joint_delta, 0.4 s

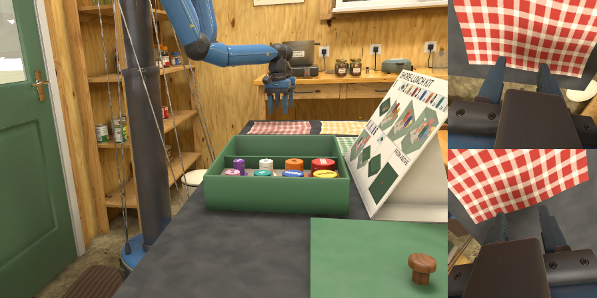R joints -37 15 75 0 -89 -44, 436 55 91, 0 0 -100, 99 -15 0, 46. L joints 3 1 92 0 -92 -91, 439 232 85, 0 0 -100, -100 -2 0, 46. Torso joints 831. Base. Camera 650 -1425 357, -28 92 -27, 96 28 -5

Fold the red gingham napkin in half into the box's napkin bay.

R486524427500548394500 L517484489499526510500 B500500500
